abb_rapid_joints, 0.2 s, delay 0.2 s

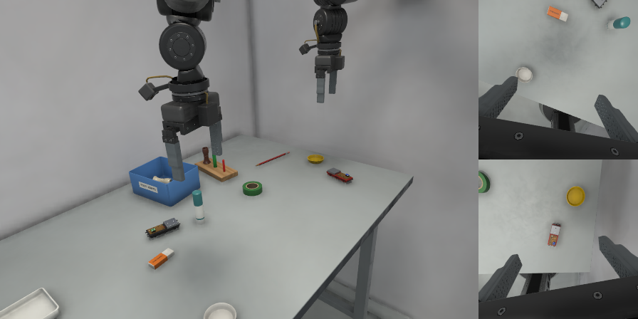R joints 89 45 -96 95 -84 -1 140, 525 -349 269, 0 0 -100, 0 -100 0, 110. L joints 97 20 -113 76 -71 11 147, 601 209 267, 0 0 -100, 0 -100 0, 110. Torso joints 901. Base. Camera 236 644 515, 49 -77 -41, -86 -51 -7
T_ROB_R: MoveAbsJ [89.2,45.2,-95.8,95.3,-83.6,-1.2,140.2], vmax, fine, tool0;
T_ROB_R: g_MoveTo 110.0;
T_ROB_L: MoveAbsJ [96.5,19.7,-113.0,75.8,-71.2,11.0,146.6], vmax, fine, tool0;
T_ROB_L: g_MoveTo 110.0;
Set_torso [901.3];
Set_base [0.0,0.0,0.0];

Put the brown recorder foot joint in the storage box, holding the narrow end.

T_ROB_R: MoveAbsJ [89.2,45.1,-95.8,95.5,-83.7,-1.2,140.4], vmax, fine, tool0;
T_ROB_L: MoveAbsJ [96.5,19.8,-113.0,75.9,-71.2,11.0,146.6], vmax, fine, tool0;
Set_base [74.7,2.0,3.2];
